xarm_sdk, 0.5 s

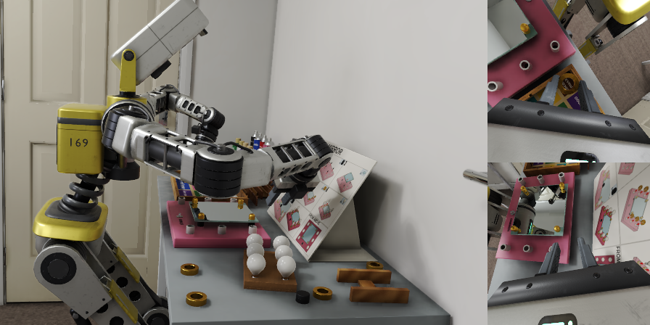R 432 -167 120, -18 66 -73, 97 26 0, 35. L 236 187 94, -35 -33 -88, -70 72 1, 37. Base. Camera 95 -1303 430, 20 96 -18, 98 -19 8
right.set_servo_cartesian([431.8, -167.1, 119.8, -179.8, -42.8, 105.0])
right.set_gripper_position(270)
left.set_servo_cartesian([236.1, 186.9, 93.9, 179.6, -28.6, -135.6])
left.set_gripper_position(288)
base.move(0.0, 0.0, 0.0)

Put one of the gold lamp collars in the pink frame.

right.set_servo_cartesian([431.9, -167.1, 120.3, -179.8, -42.9, 105.0])
left.set_servo_cartesian([208.9, 102.5, 86.8, 179.7, -28.8, -149.2])
left.set_gripper_position(250)
base.move(0.0, 0.2, 0.0)
